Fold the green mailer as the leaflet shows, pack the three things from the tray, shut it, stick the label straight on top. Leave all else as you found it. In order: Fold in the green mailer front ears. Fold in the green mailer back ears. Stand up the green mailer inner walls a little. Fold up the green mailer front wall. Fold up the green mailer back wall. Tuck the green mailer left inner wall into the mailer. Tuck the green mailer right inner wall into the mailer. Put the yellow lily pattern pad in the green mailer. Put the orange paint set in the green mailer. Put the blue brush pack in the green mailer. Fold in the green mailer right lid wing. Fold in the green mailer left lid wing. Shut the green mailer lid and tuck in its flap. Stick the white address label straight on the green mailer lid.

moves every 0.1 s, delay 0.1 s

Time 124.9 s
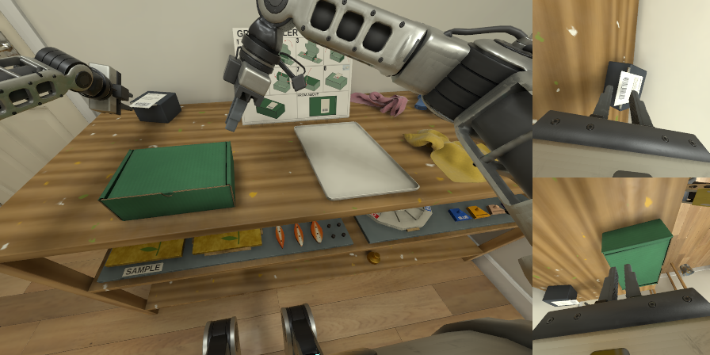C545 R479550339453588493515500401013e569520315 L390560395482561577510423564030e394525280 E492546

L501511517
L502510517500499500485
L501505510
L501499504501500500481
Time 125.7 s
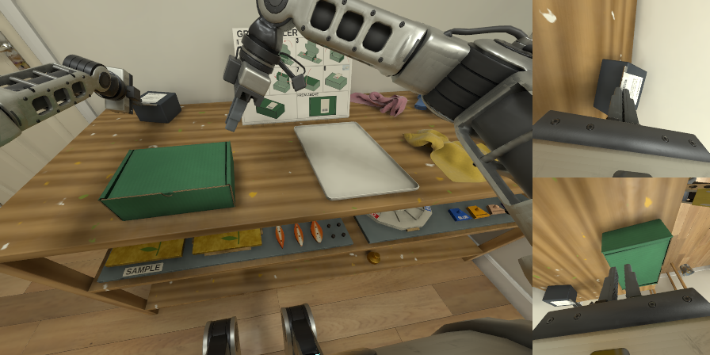C545 R479550339453588493516500401013e568520315 L390563403481560577508422563001e404528289 E492546

hold
L500490502
L501472505
L501460504
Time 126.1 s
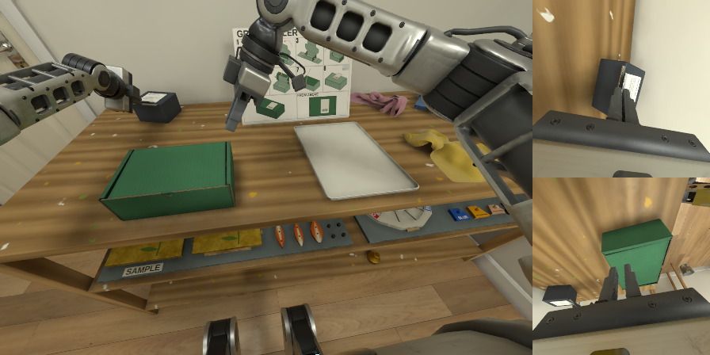C545 R479550339453588492516500401013e569520315 L391561404481560578508422562000e405527289 E492546

L501457504499499501500
L500458501500498502500
L500461498500497503500
L498476497
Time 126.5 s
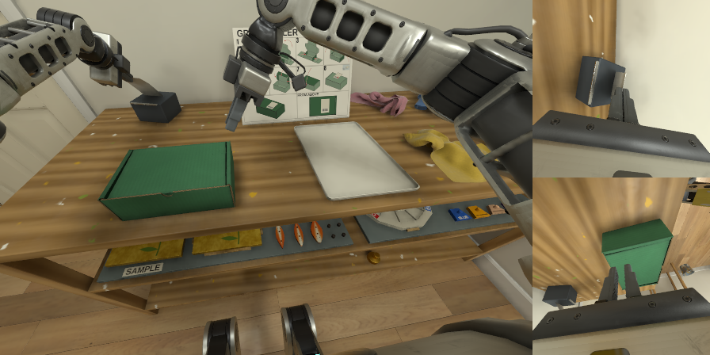C545 R479550339453588492515500401013e569520315 L391543405479561576509423564000e412520292 E492546

L500492499
hold
L500500500
L501500498
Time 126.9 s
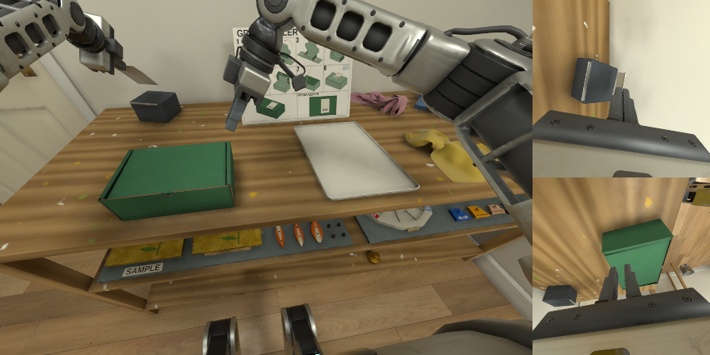C545 R479550339453588492516500401013e569520315 L391537405477561576509424564000e413516292 E492546

R498499502 L504500491500499500500e479494487
R495499504 L507500482
R494498504 L508501477500498499500
R495499504 L509501478500498499500
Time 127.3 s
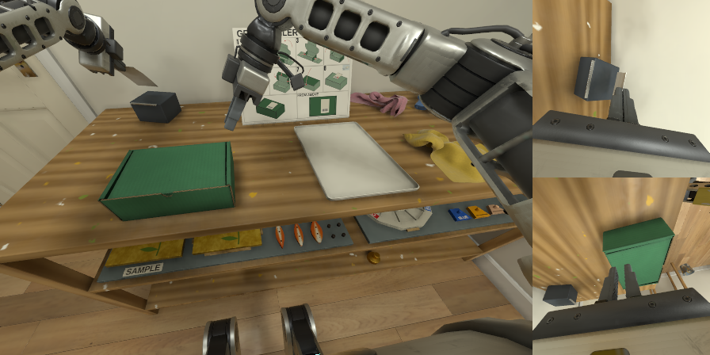C545 R478550340453588492516500401013e567520315 L393537401476561576508424564000e405515288 E492546

R495498504 L511500478500498500500
R493498507 L514499469500497500500
R490497509 L518500457500496499500
R488497510 L522500448500496499500e475492470
